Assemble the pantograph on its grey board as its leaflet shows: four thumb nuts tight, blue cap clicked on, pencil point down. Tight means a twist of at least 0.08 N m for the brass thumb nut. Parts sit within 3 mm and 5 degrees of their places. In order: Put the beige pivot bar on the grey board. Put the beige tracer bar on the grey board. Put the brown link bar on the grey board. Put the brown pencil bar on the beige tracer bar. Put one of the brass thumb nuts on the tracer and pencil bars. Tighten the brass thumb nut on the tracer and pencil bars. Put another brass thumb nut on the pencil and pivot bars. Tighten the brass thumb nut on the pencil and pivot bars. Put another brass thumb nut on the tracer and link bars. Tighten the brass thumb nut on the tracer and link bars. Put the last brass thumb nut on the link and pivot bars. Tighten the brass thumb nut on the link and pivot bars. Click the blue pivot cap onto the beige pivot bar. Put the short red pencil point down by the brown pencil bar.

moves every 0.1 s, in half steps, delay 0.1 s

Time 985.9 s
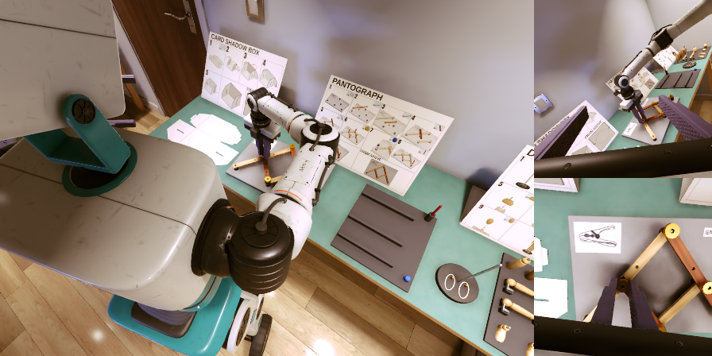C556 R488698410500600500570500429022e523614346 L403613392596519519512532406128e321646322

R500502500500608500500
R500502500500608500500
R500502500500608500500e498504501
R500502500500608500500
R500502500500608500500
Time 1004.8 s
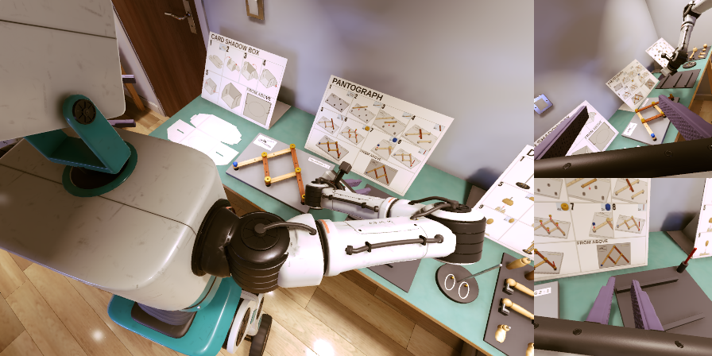C556 R574685361570558542552500415029e568603286 L403613392596519519512532406128e321646322

R608494457500526500500
R608494457502526499500
R606494458500526500500
R600494459500524500500
R589496463500522500500
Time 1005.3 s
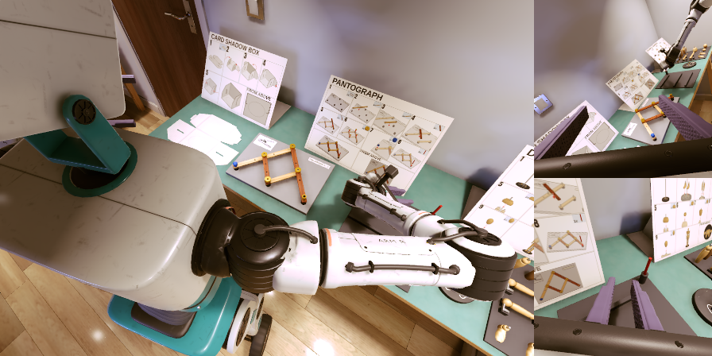C556 R607683348579558522527500404029e569599274 L403613391596519519512532406128e321646322

R568500470500516500500
R546502481499510498500
R526506490499506498500
R508510498
R500506500
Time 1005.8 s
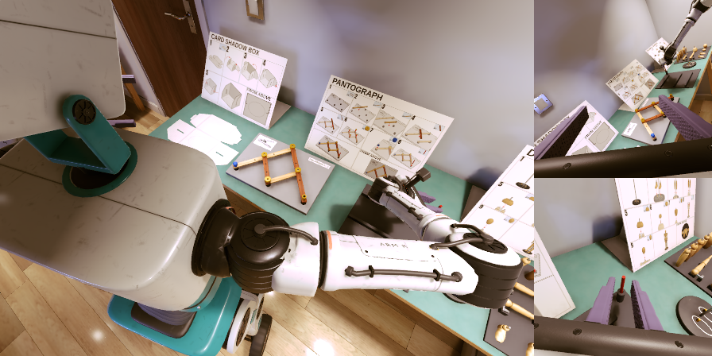C556 R621684342581557513516500401029e569600273 L403613391596519519512532406128e321646322

R500502500
hold
hold
R511512501498500501500
R520522502497500499500
R520522504497500499500
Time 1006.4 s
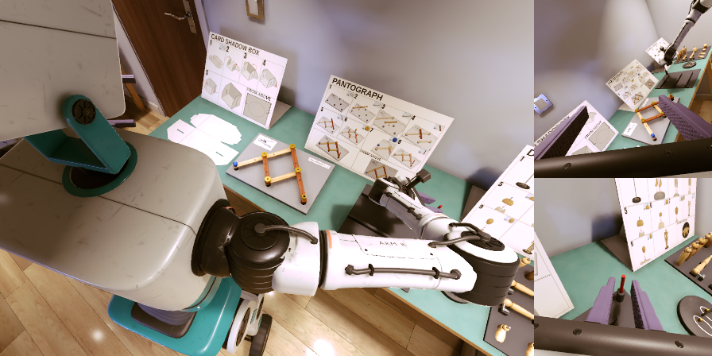C556 R623686342581557512515499401029e569600275 L403613391596519519512532406128e321646322

R518516505
R517512501
R515510501500500500471
R511508503
R507506502e501496508
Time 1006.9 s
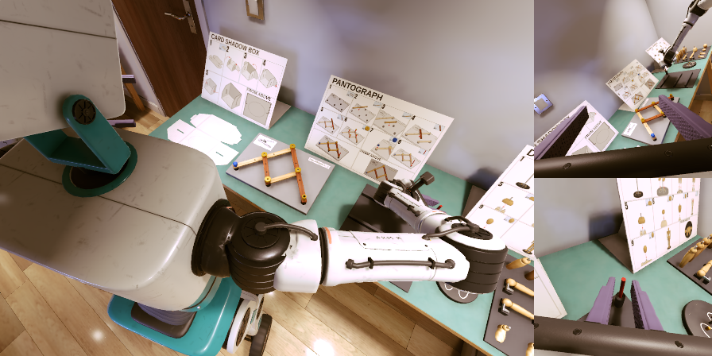C556 R628690342581557511515498401029e569602278 L403613391596519519512532406128e321646322

hold
R502500499
hold
hold
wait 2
R501488502
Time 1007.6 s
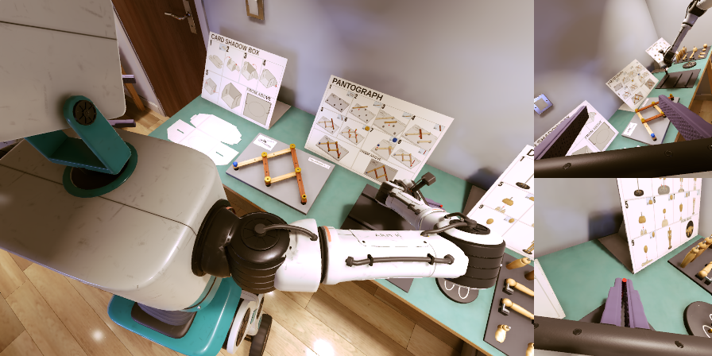C556 R629691343581557511515498401006e569602279 L403613392596519519512532406128e320646322

R501472502
R501456502
R501446502
R500446500
R498450501
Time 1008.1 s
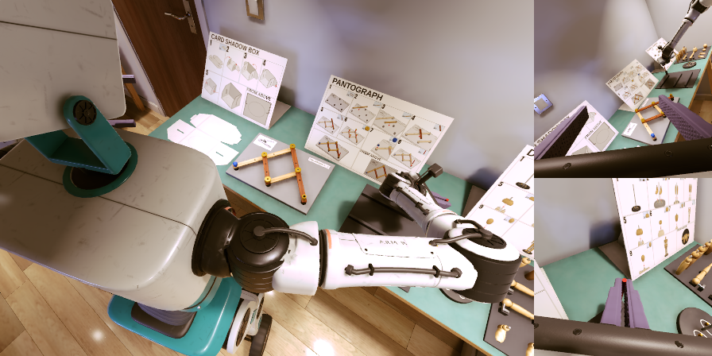C556 R629679343581557512515498401006e569598273 L403613392596519519512532406128e320646322

R490468501
R478486503
R453496511500496500500
R431500514500494500500
R410500514500494500500
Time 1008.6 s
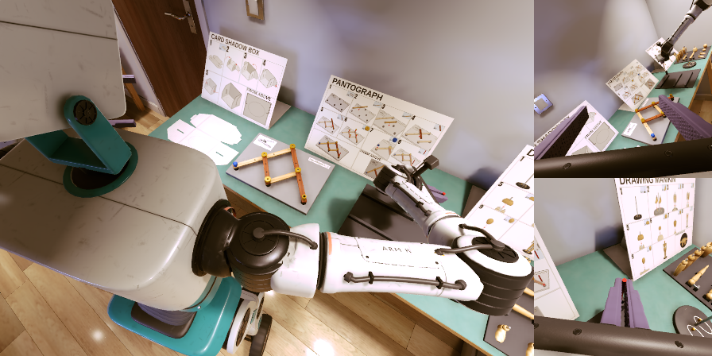C556 R619674345581557514518498402006e569598271 L403613392596519519512532406128e320646322

R395498519500492500500e501502523
R388498519500492500500e501500537
R387500519500494500500
R387498521500494500500
R387498519501492502500
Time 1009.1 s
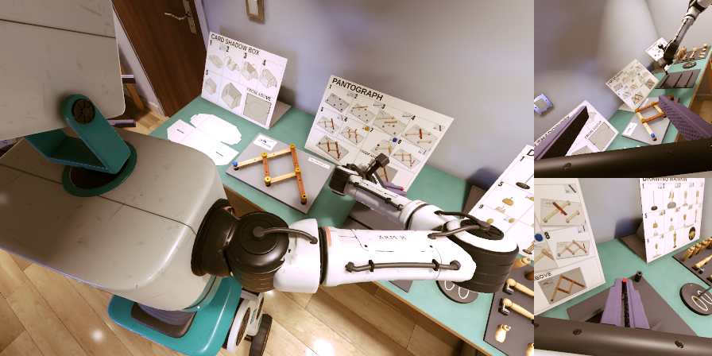C556 R591674350580557519524499403006e569598278 L403613392596519519512532406128e321646322

R387500519501492502500
R387500521500492500500
R387498521500492500500e479524591
R387498519500492500500e470526596
R387500519500492500500e458526604
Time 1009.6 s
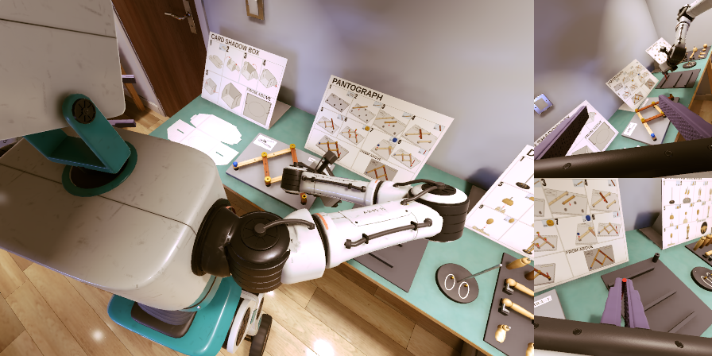C556 R556673356578557527533500406006e564605303 L404613392596519519512532406128e321645322

R385502520499492503500e437488631
R393498520501494502500e418452644
R409494517500496500500e413454620
R430500510498496501500e428470582
R450504508e447486551
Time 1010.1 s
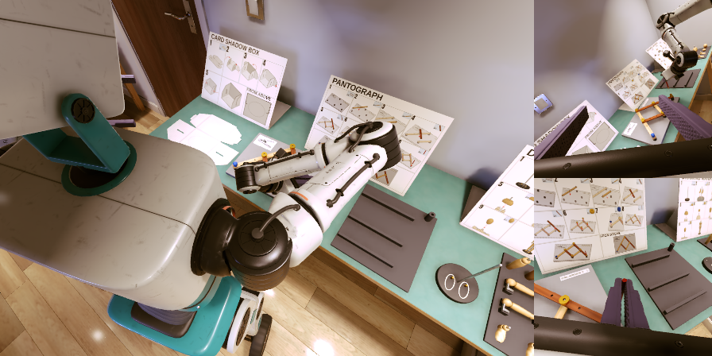C556 R530672360576557532539500408006e548600332 L403613392596519519512532406128e321645322

R472510505501498502500e467496527
R489516504e480500515
Re490496507
hold
hold
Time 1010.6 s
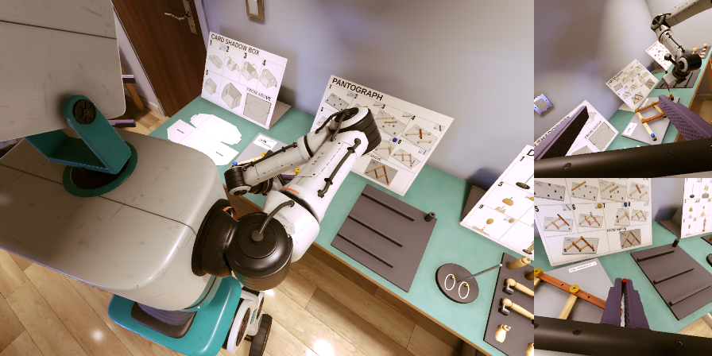C556 R525675361575557533540500408006e539598340 L403613392596519519512532406128e321646322

hold
R499506498
R497510499
R497512499
R500512500
R500516500
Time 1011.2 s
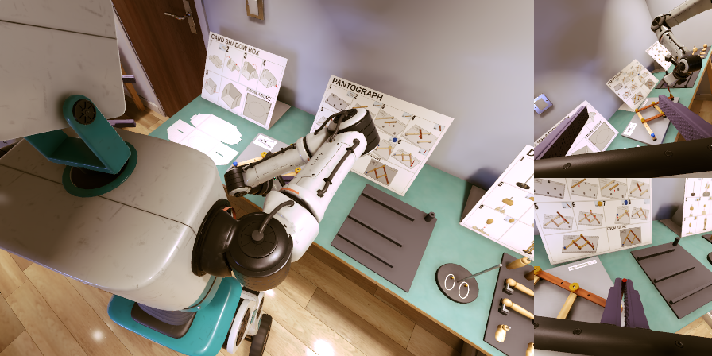C556 R524677361575558533540500408006e538600340 L403613392596519519512532406128e321646322

R500520500
R500520500
R500520500
R500522500
R498522501
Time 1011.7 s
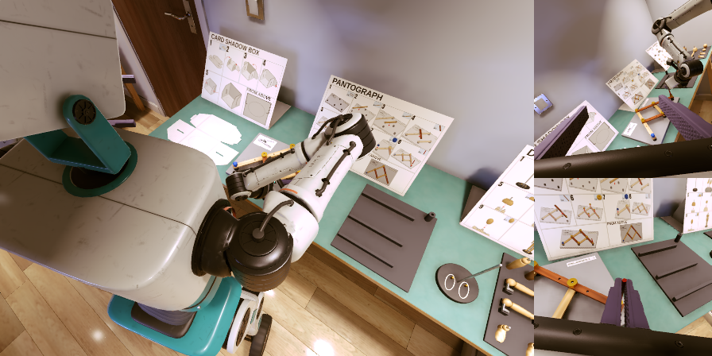C556 R524682361575557533540500408006e537603341 L403613392596519519512532406128e321646322

R498524501
R500524500
R502520499
R500512500
R500506500
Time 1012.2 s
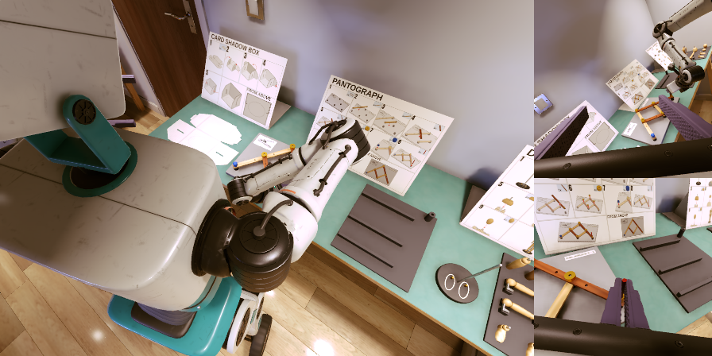C556 R524688361575557533540500408006e536607341 L403613392596519519512532406128e321646322

R498504501500500500500
hold
R500504500
R500504500501500502518
R500502500500500500500
R500500500
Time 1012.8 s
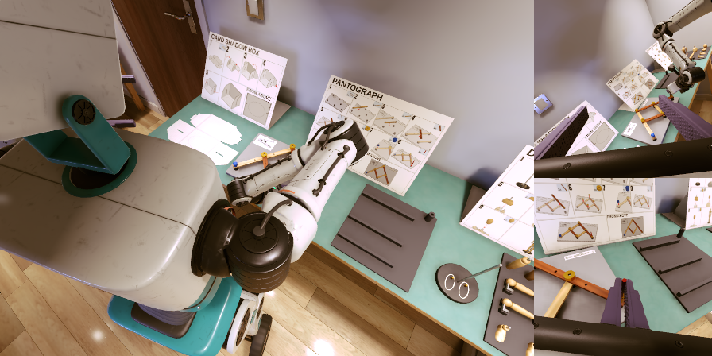C556 R524688361576557533540500408006e535607341 L403613391596519519512532406128e321646322

hold
hold
hold
hold
hold
R492490496500500500536
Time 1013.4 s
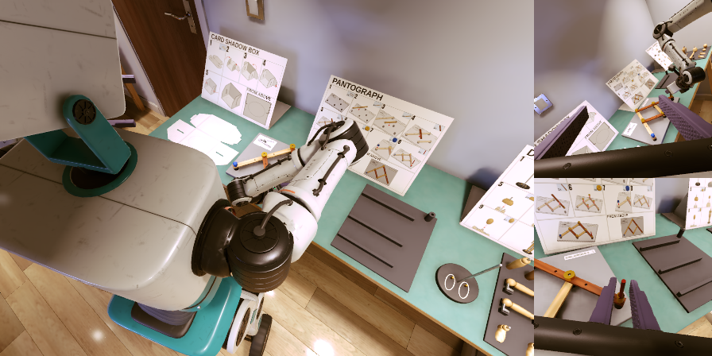C556 R524688361576557533540500408024e535607341 L403613392596519519512532406128e321646322

R483480493
R466464486e478484517
R452450480e457462535
R447444479e438444543
R451444478e436444537
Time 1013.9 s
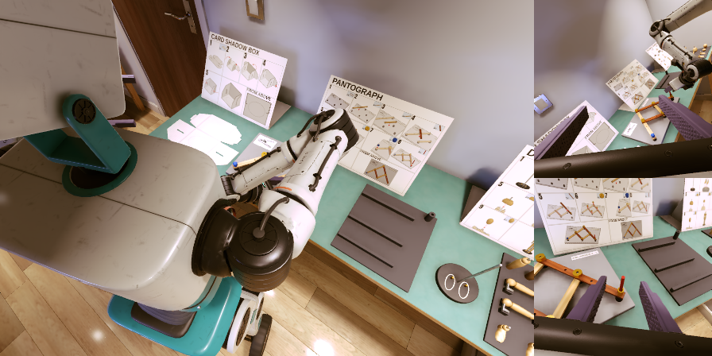C556 R516679357575557533540500408060e530603345 L404613391596519519512532406128e321646322

R463458482e447456525
R477474488e463468516
R490488495e481482506
R497498499e494496502
hold
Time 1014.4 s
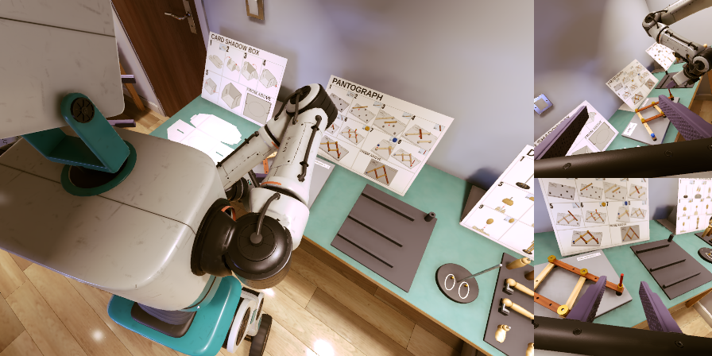C556 R508671354576557533540500408060e518592352 L403613392596519519512532406128e321645322

hold
hold
hold
hold
hold
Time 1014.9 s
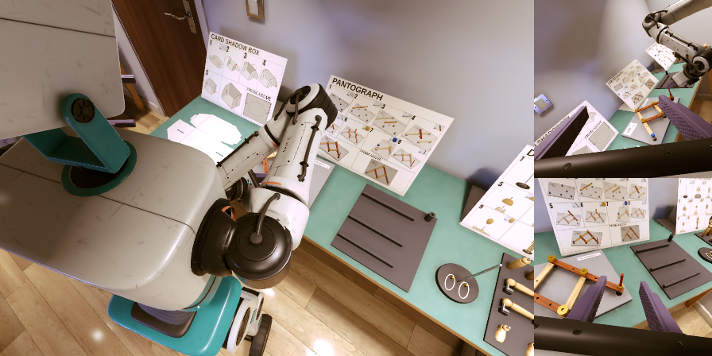C556 R508671354576557533540500408060e518592352 L403613392596519519512532406128e321645322

hold
hold
hold
hold
hold
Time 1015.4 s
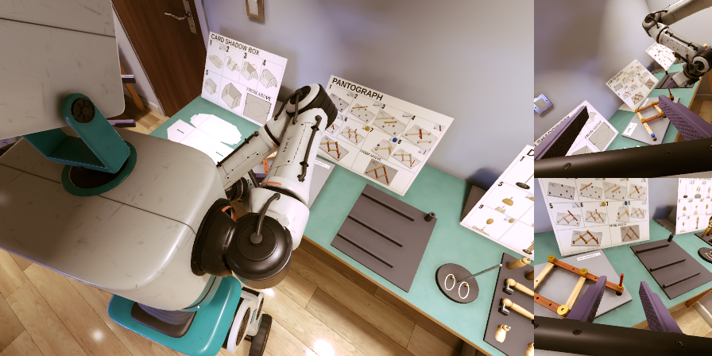C556 R508671354576557533540500408060e518592352 L403613392596519519512532406128e321645322

done
